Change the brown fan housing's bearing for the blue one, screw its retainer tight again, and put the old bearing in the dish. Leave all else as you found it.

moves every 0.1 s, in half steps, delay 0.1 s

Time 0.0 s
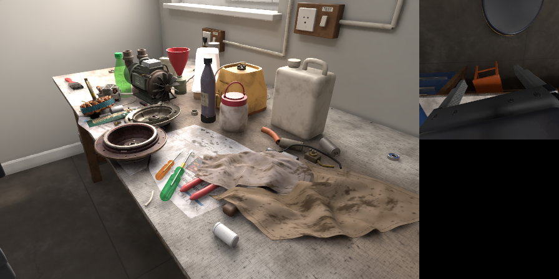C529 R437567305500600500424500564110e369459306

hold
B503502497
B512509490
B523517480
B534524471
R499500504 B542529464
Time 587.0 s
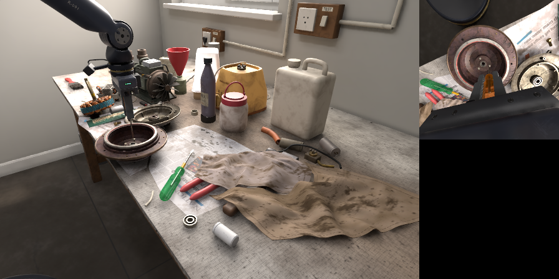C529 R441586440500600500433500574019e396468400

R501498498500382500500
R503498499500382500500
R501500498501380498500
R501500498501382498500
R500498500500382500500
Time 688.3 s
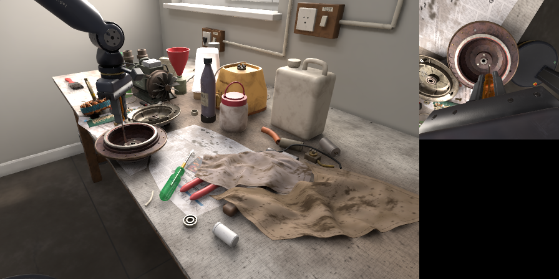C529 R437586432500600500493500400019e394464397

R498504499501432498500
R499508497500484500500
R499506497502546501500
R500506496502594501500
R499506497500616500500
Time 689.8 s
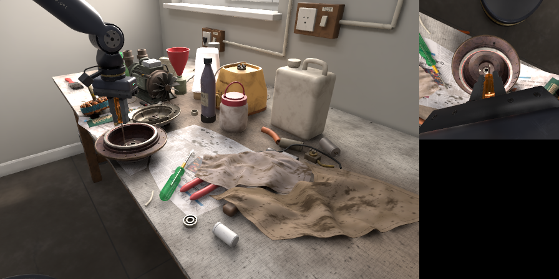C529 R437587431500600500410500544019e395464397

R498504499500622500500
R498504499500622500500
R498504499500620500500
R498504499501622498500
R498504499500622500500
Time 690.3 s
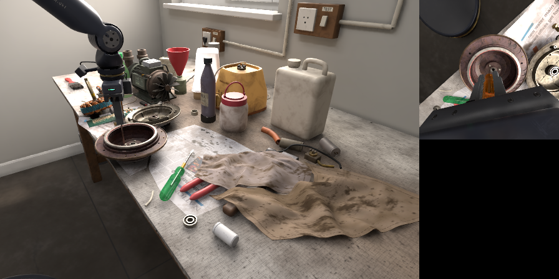C529 R437587432500600500502500600019e394464397

R500504500500618500500
R501504498500620500500
R499506497500620500500
R499506497500622500500
R498506499498620499500
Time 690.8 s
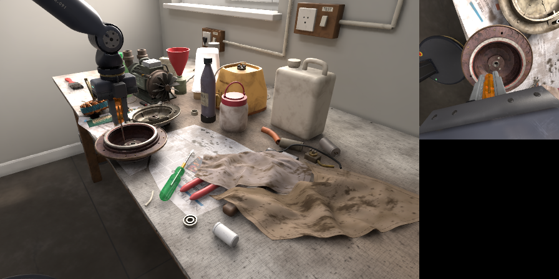C529 R437587432500600501590500543019e394464397

R500506500498622499500
R501506498500620500500
R502506496502612501500
R499506497500572500500
R499506497
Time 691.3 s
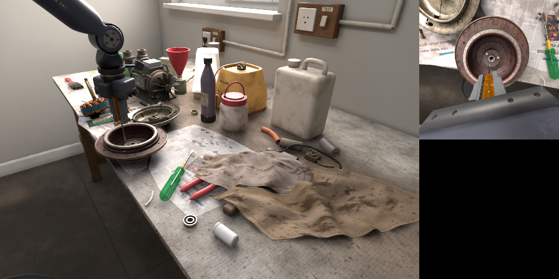C529 R437587432500600501582501443019e395464397

hold
hold
R499500497
R499494497500494500500
R499494497500452500500
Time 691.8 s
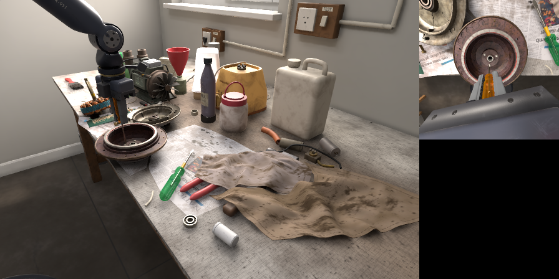C529 R437587432500600500580500440019e394464397

R497496496500406500500
R497498496500386500500
R499498497500384500500
R499498497500382500500
R499498497502384501500
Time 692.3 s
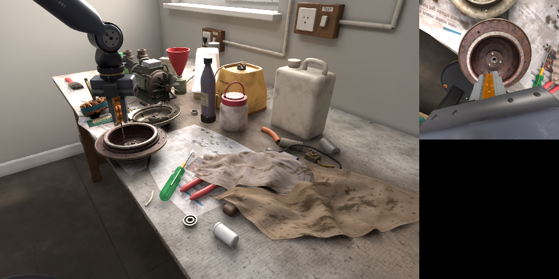C529 R437587432500600500599500516019e394463397

R499498497502382501500
R499498497500382500500
R499498497500382500500
R499498497500382500500
R502498496500382500500
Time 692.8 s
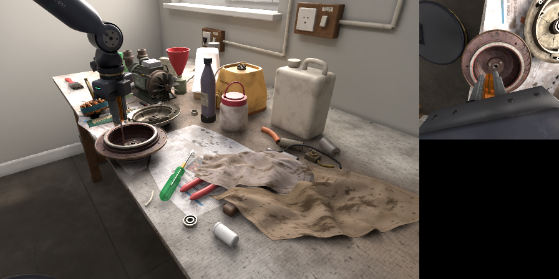C529 R437586432500600500519500598019e394463397

R502498496500382500500
R501498498500380500500
R499498497500382500500
R499498497500382500500
R501498498500382500500
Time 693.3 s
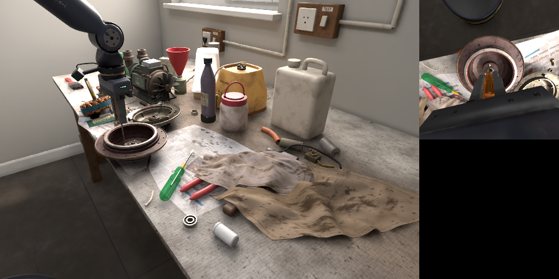C529 R437586431500600500420500560019e394463397

R500498500501382498500
R500500500500380500500
R500500500500380500500
R500498500500382500500
R498498499500384500500
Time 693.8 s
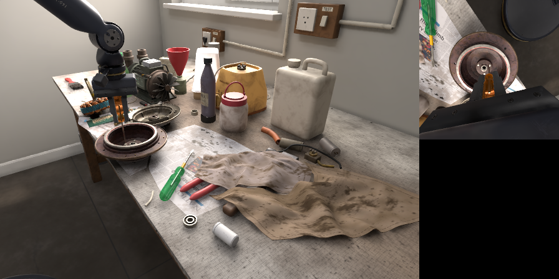C529 R437586432500600500407500463019e394464397

R498498499500382500500
R498500499500380500500
R498498499502382501500
R498498499502384501500
R498500499501390498500
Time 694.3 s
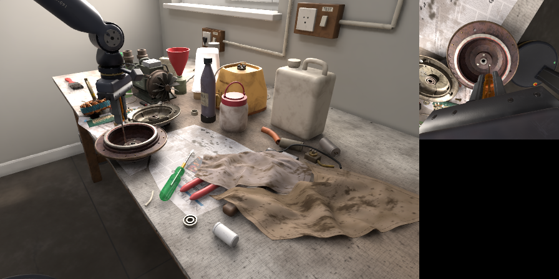C529 R437586432500600500492500400019e394464397

R498504499501430498500
R498508499500484500500
R499506497500546500500
R500504496500594500500
R500504496500614500500
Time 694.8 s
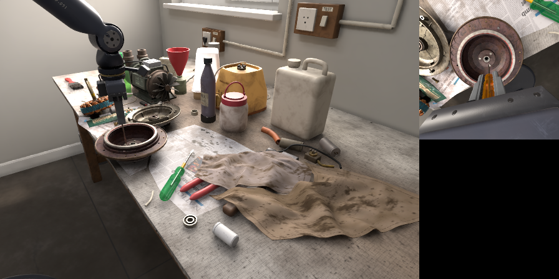C529 R437587432500600500529500404019e395464397

R500506496500620500500
R499506497500622500500
R499504497499622502500
R499504497499620502500
R500504496500620500500
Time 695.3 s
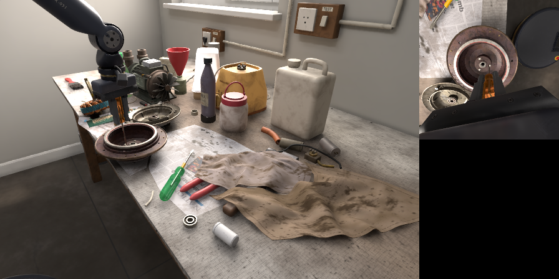C529 R437587432500600500421500439019e395464397

R497504496500622500500
R497504496500620500500
R497504496500620500500
R497504496500620500500
R499504497500620500500
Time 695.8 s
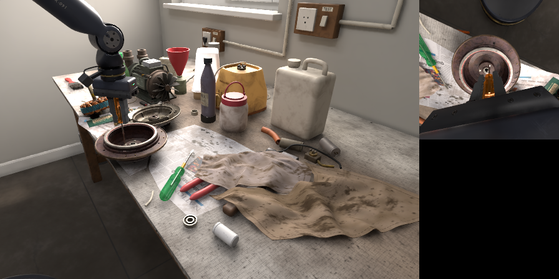C529 R437587431500600500406500535019e395464397

R498504499500620500500
R498506499500622500500
R498506499501622498500
R498506499501620498500
R498506499500618500500
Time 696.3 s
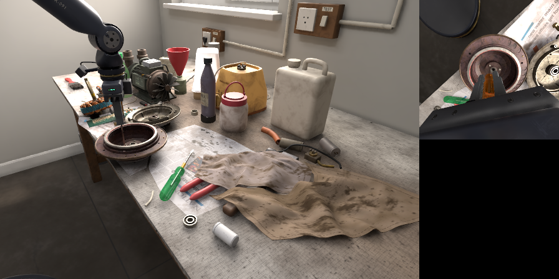C529 R437587432500600500502500600019e394464397

R498506499500620500500
R498506499500622500500
R501506498500622500500
R501506498500620500500
R501506498500622500500
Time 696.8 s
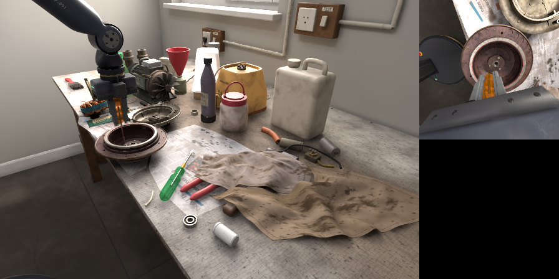C529 R437587432499600500591500542019e395464397

R499506497500620500500
R499506497500620500500
R499506497498612499500
R499506497498570499500
hold
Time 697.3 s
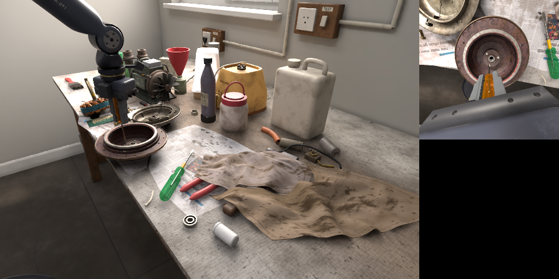C529 R437587432500600501585500448019e395464397

R499504497500506500500
hold
hold
R499500497
R499494497500492500500
R497494496500452500500
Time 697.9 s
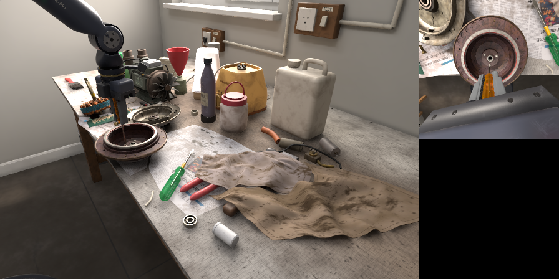C529 R437587432500600500579500439019e394464397

R497496496500406500500
R499498497500386500500
R499498497500382500500
R499498497500382500500
R499498497500382500500
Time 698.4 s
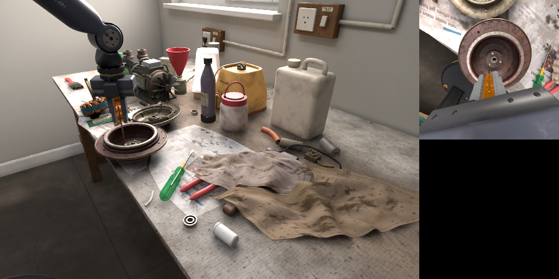C529 R437587432500600500597500526019e394463397

R499498497500382500500
R499498497500382500500
R499498497500382500500
R499498497500382500500
R501500498500382500500
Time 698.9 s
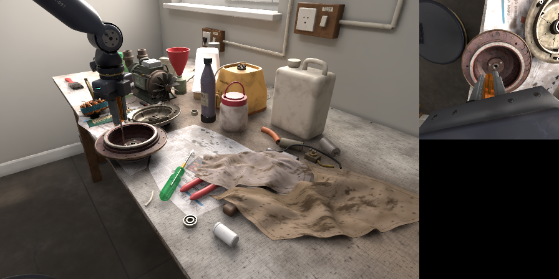C529 R437587432500600500529500596019e394463397

R502500496500382500500
R502498496500382500500
R501498498500382500500
R500498500500384500500
R500498500500382500500
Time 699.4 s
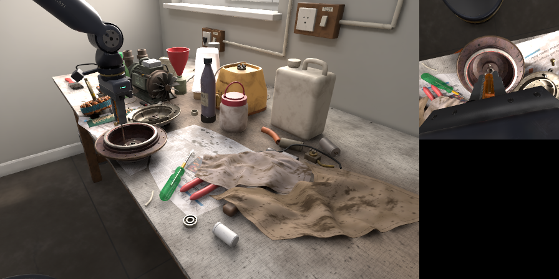C529 R437587431500600500420500560019e394463397

R499498497500380500500
R499498497500382500500
R500498500500382500500
R500498500500382500500
R498500499500382500500
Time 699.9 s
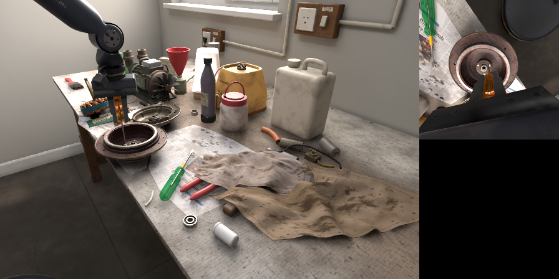C529 R437587432500600500412500453019e395464397

R498500499500382500500
R497498501501382498500
R498498499501382498500
R498498499500382500500
R498500499500390500500
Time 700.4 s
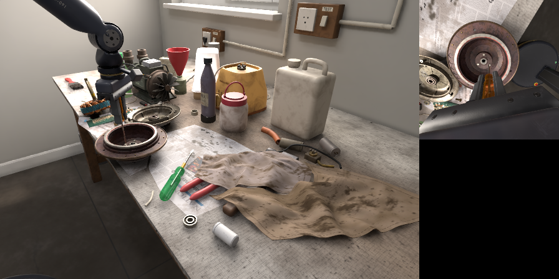C529 R437587432500600500504500400019e394464397

R498504499500432500500
R499508497500484500500
R501506498500546500500
R501506498500596500500
R502506496500616500500
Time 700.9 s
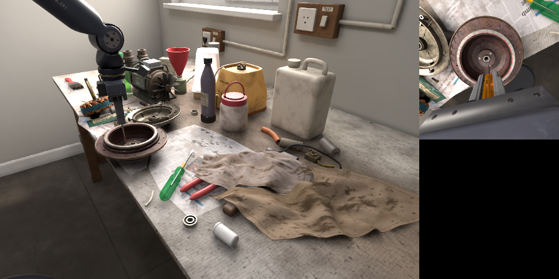C529 R437587432500600500529500404019e395464397

R500506496500620500500
R500506496500620500500
R500506496500620500500
R500506496500622500500
R500506496500620500500
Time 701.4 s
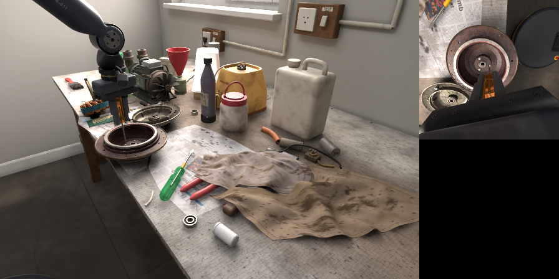C529 R437587432500600500428500431019e395464397

R497506496498620499500
R497506496498620499500
R497506496500620500500
R498506495500620500500
R499506497500622500500
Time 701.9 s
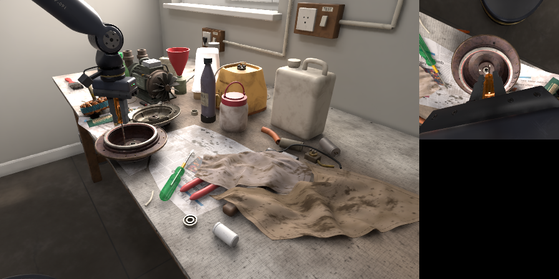C529 R437587431500600500410500544019e395464397

R499506497500622500500
R497506496500620500500
R497506496500620500500
R498506499500622500500
R498506499499620502500
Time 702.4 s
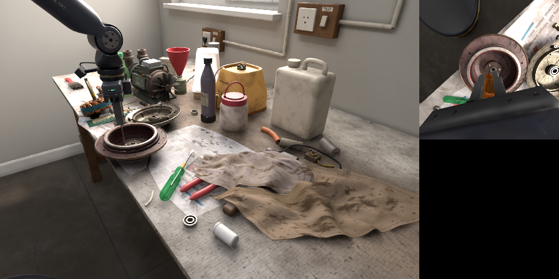C529 R437587432500600500502500600019e395464397

R498506499500620500500
R499506497500620500500
R498506499500620500500
R498506499500620500500
R498506499500622500500
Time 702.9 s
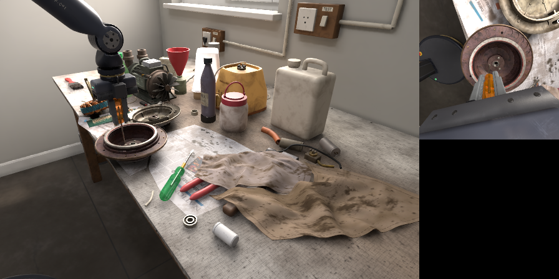C529 R437587432500600500591500543019e394464397

R501506498502620501500
R501506498500620500500
R500506500500614500500
R498506499500570500500
R499504497500526500500
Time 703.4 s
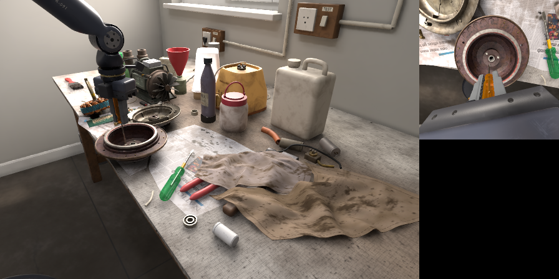C529 R437587432500600500585500448019e395464397

hold
hold
R499500497
R499494497500492500500
R499494497500452500500
